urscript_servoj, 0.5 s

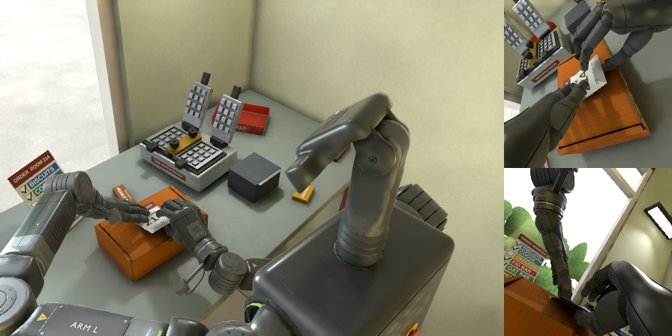R joints 23 7 -59 108 -69 -64 72, 494 32 106, 88 2 -48, 48 -2 88, 19, tips 16 29 125, 21 63 126, 4 63 125, -12 64 122, -27 66 109. L joints 91 39 -92 83 104 -60 -34, 538 140 76, -3 12 -99, -28 95 13, 30, tips 56 -104 74, 27 -143 97, 5 -153 101, -18 -144 98, -40 -123 85. Torso joints 246. Base. Camera -142 413 870, 53 -57 -63, -68 -73 8
servoj([0.3992, 0.1190, -1.0370, 1.8906, -1.2037, -1.1134, 1.2635]) # right
rq_move(203) # right
set_thumb([0.016, 0.029, 0.125]) # right
set_index([0.021, 0.063, 0.126]) # right
set_middle([0.004, 0.063, 0.125]) # right
set_ring([-0.012, 0.064, 0.122]) # right
set_little([-0.027, 0.066, 0.109]) # right
servoj([1.5919, 0.6848, -1.6072, 1.4554, 1.8115, -1.0463, -0.5988]) # left
rq_move(177) # left
set_thumb([0.056, -0.104, 0.074]) # left
set_index([0.027, -0.143, 0.097]) # left
set_middle([0.005, -0.153, 0.101]) # left
set_ring([-0.018, -0.144, 0.098]) # left
set_little([-0.040, -0.123, 0.085]) # left
set_torso([0.246])
set_base([0.000, 0.000, 0.0000])

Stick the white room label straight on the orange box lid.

servoj([0.3590, 0.1354, -1.0747, 1.9560, -1.2338, -1.1530, 1.2417]) # right
rq_move(207) # right
set_thumb([0.014, 0.030, 0.125]) # right
set_little([-0.028, 0.065, 0.109]) # right
servoj([1.5972, 0.6703, -1.6270, 1.4424, 1.7948, -1.0689, -0.5793]) # left
rq_move(217) # left
set_thumb([0.055, -0.104, 0.075]) # left
set_index([0.027, -0.143, 0.096]) # left
set_middle([0.002, -0.140, 0.114]) # left
